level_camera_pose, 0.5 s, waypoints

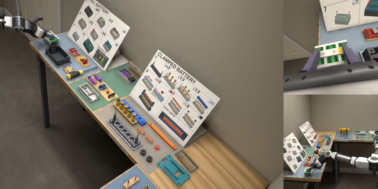R -395 1047 1520, 59 57 57, 69 0 -72, 63. Base. Camera 1111, 12 69 72, 99 -17 0
R401762630559557557569500428063 B500500500

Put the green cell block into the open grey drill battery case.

R410754607560557556568500426053
